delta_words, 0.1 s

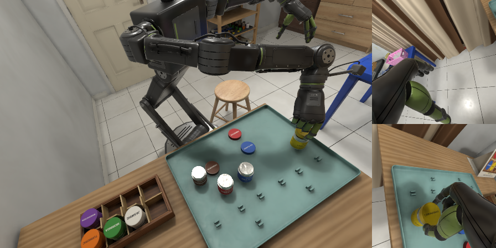R 315 486 365, 0 100 1, -27 1 -96, 30, tips 15 16 124, 15 77 125, 6 45 63, -10 42 56, -22 42 51. L 403 361 764, 0 100 0, -78 0 63, 96, tips 15 12 123, 21 -106 124, 4 -106 125, -13 -107 122, -28 -104 102. Base. Camera 570, -12 73 68, 99 17 0

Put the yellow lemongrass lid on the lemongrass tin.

R down 5 tipaway 0 close 16t501512498i501489498m500500500r500500500l500500500 L right 0 tipaway 0 B500500500
